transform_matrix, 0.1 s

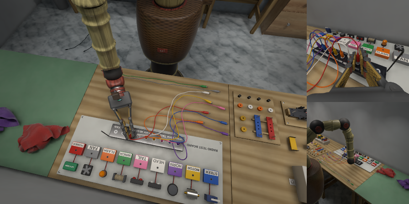R 706 -65 67, 81 41 -41, 45 -89 1, 11. Base. Camera 817 69 680, -41 -9 -91, -18 98 -1
matrix: 0.364 0.453 0.814 0.706 0.190 -0.892 0.411 -0.065 0.912 0.005 -0.410 0.067; gripper: 0.011
base: 0.000 0.000 0.000

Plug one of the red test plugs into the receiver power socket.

matrix: 0.375 0.457 0.807 0.697 0.205 -0.889 0.409 -0.068 0.904 0.012 -0.427 0.063; gripper: 0.000
